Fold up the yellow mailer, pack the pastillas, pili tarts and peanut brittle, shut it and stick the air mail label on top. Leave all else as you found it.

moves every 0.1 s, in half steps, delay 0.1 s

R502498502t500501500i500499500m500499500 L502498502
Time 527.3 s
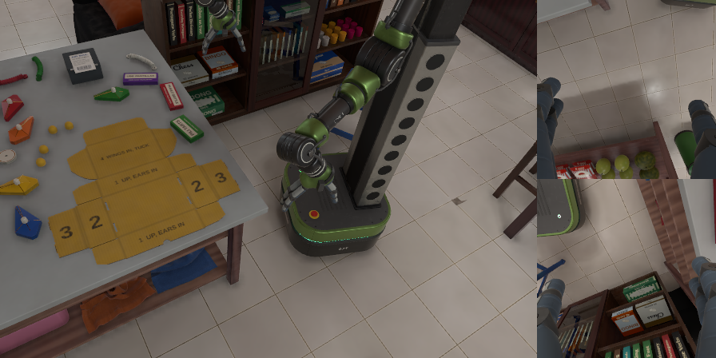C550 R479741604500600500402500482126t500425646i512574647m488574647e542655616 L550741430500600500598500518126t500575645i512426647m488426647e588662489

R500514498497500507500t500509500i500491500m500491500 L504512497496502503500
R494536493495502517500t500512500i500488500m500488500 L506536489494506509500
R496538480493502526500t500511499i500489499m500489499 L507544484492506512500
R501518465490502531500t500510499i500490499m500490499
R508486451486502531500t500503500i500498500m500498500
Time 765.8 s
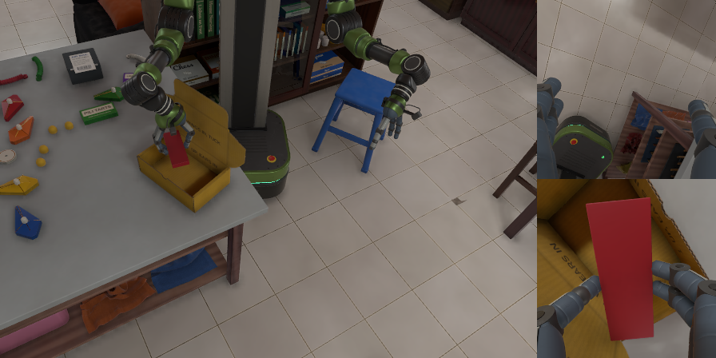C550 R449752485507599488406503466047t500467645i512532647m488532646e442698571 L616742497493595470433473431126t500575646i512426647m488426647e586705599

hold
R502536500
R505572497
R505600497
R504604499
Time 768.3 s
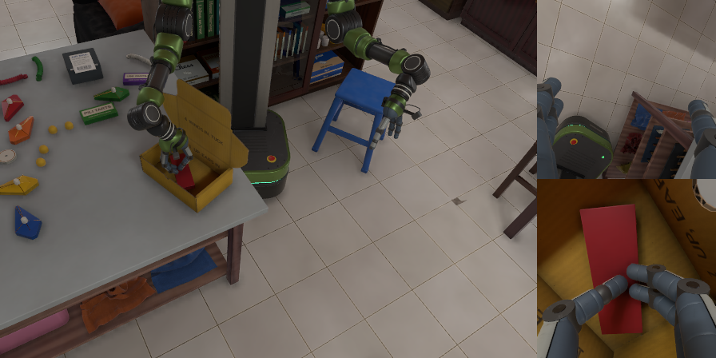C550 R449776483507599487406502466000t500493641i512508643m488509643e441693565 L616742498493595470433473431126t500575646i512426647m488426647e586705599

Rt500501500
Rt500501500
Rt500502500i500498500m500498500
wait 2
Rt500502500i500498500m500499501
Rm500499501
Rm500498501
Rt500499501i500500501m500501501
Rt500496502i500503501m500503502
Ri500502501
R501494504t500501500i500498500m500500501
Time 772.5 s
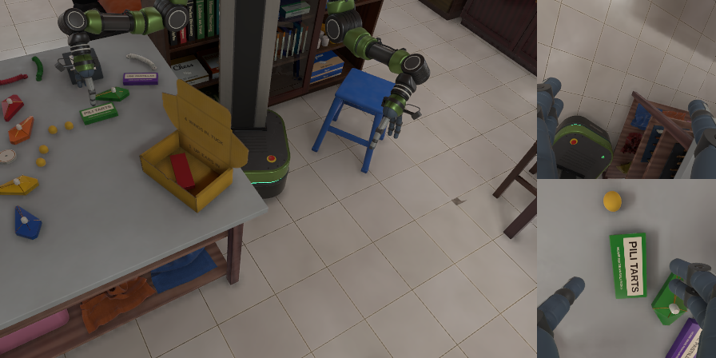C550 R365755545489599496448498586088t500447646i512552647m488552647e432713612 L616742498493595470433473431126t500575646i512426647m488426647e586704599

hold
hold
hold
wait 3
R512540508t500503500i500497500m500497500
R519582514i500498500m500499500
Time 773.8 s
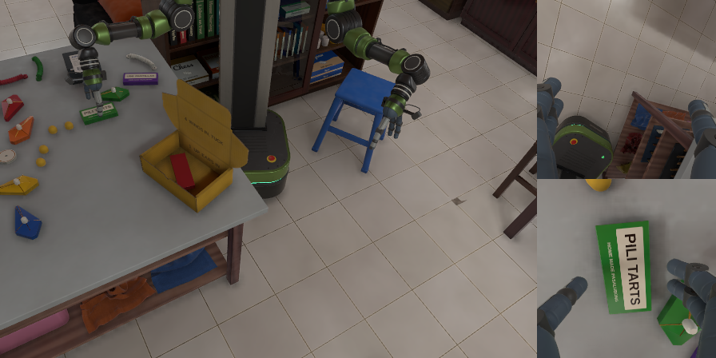C550 R369774548489599497450497586079t500452646i512548647m488549647e436714615 L616742498493595470433473431126t500575646i512426647m488426647e586704599

R503536504t500499500i500499500
Rt500499500
Rt500504500i500496500m500496500
Ri500495500m500495500
Ri500495500m500495500
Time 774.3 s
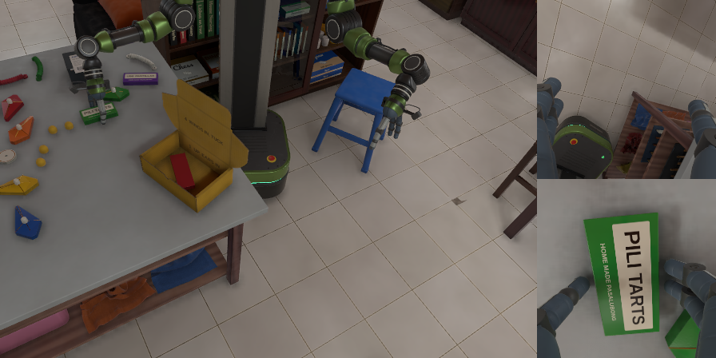C550 R369780548489599496450498586074t500454646i512545647m488545647e436714615 L616742498493595470433473431126t500575646i512426647m488426647e586704599

Rt500505500i500495500m500495500
Rt500505500i500495500m500495500
Rt500505500i500495500m500495500
Rt500505500i500495500m500495500
R498500502500500502500t500505500i500495500m500495500
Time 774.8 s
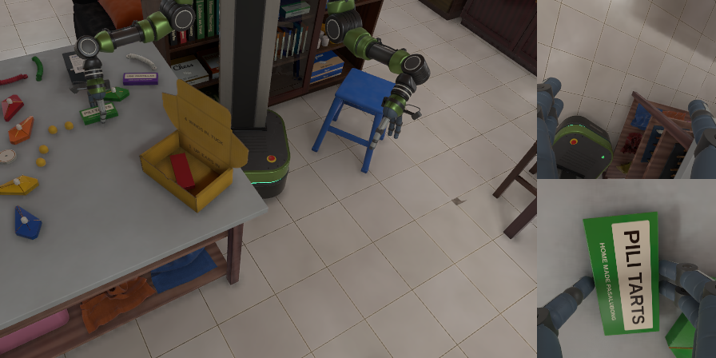C550 R369780548489599496450498586062t500459646i512538647m488538647e436715616 L616742498493595470433473431126t500575646i512426647m488426647e586704599

Rt500505500i500495500m500495500
Rt500501500i500499500m500499500
Rt500506499i500497499m500497499
Rt500510499i500494499m500494499
Rt500512498i500492499m500492499
Ri500492499
Rt500512499i500490499m500491499
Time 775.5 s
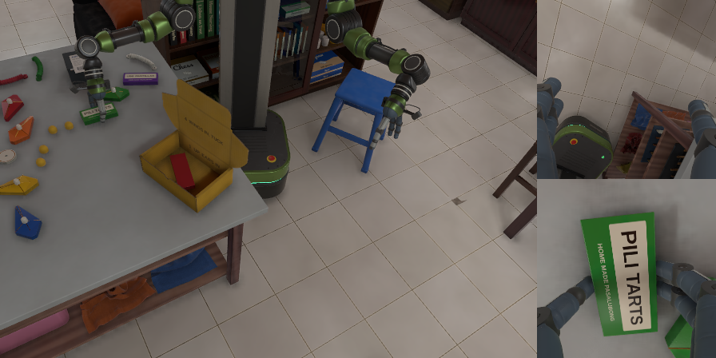C550 R369780548488599496450497586056t500462645i512535647m488535646e436715616 L616742498493595470433473431126t500575646i512426647m488426647e586704599

Rt500511499
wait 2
R500480500
R500456500
R500424500
R502402500
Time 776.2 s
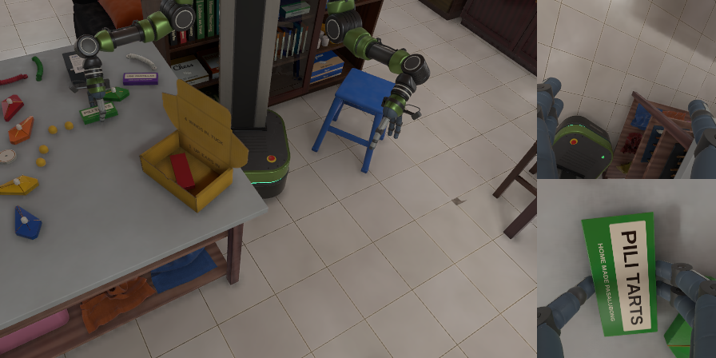C550 R369777548488599496450497586055t500462645i512534647m488534646e437715616 L616742497493595470433473431126t500575646i512426647m488426647e586704599

R509394492500494500500
R516400478500488498500
R535422450500476498500
R552446424500464498500
R566464407498456498500
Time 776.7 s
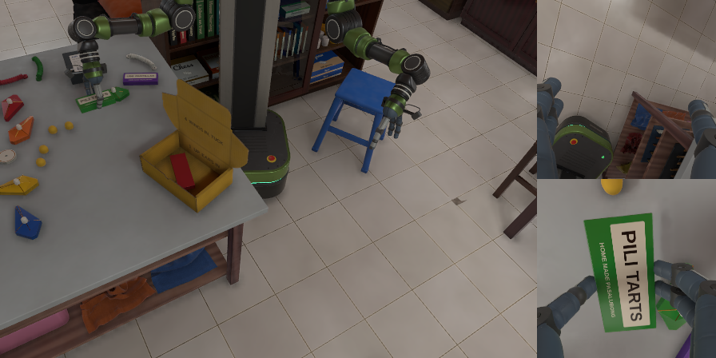C550 R371761545488599496446497584055t500462645i512534647m488534646e436714615 L616742498493595470433473431126t500575646i512426647m488426647e586704599

R575472397498450498500
R579474396498448498500
R581472396498448498500
R585470399498448498500
R590468400498448498500
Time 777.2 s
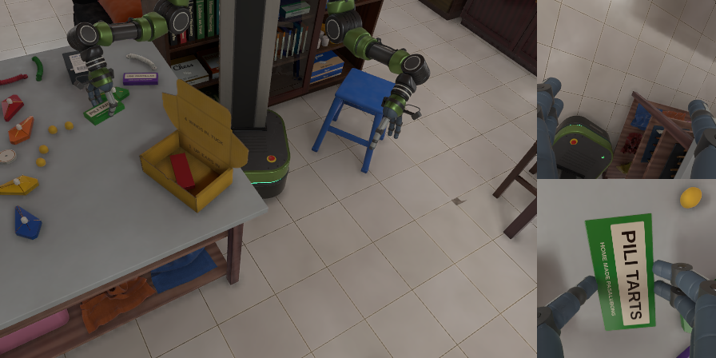C550 R386754524491599491420498560055t500462645i512534647m488534646e432712603 L616742497493595470433473431126t500575646i512426647m488426647e586704599

R592464401498448498500
R595462405498450498500
R599462408497450496500
R605462413497450496500
R612470418497448496500
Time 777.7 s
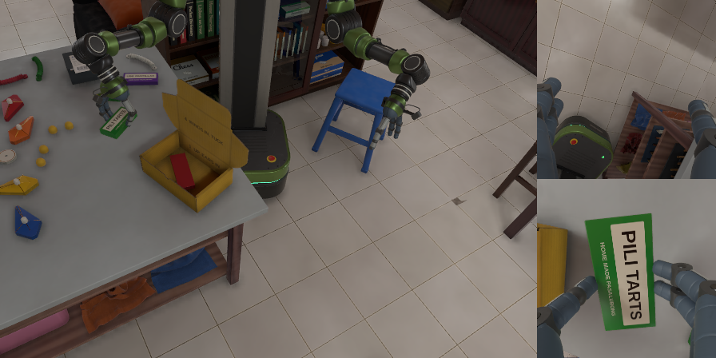C550 R404748505496599488405499531055t500462645i512534647m488534646e432707591 L616742497493595470433473431126t500575646i512426647m488426647e586705599

R619478422498448498500
R626490429498448498500
R632500436500450498500
R635510443499450496500
R637518451497450496500
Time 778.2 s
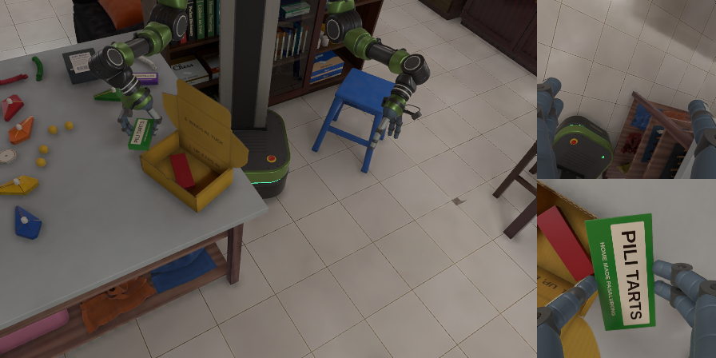C550 R427745491501599487400501498055t500462645i512534647m488534646e436702578 L616742497493595470433473431126t500575646i512426647m488426647e586705599

R635530462497450495500
R627538474495454495500
R593530485495466497500
hold
R522506499
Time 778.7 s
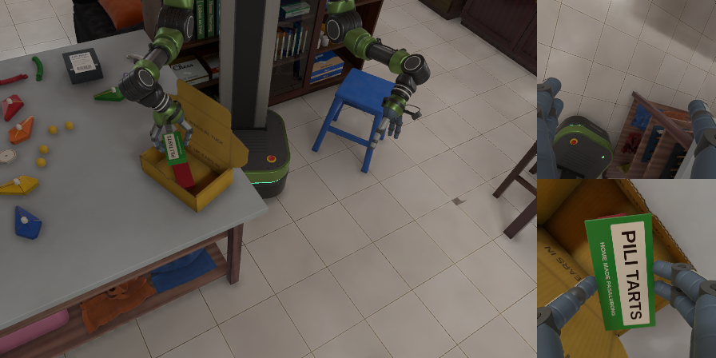C550 R449751485507599486405502470055t500462645i512534647m488534646e442699573 L616742497493595470433473431126t500575646i512426647m488426647e586705599

hold
hold
hold
R500508500
R500520500
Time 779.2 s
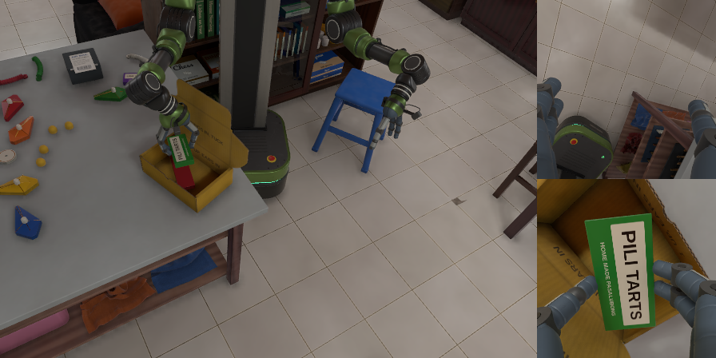C550 R452752484508599486406502467055t500462645i512534647m488534646e443699572 L616742498493595470433473431126t500575646i512426647m488426647e586705599

R500534500502500500500
R500546500
R500554500
R500558502
R500558502
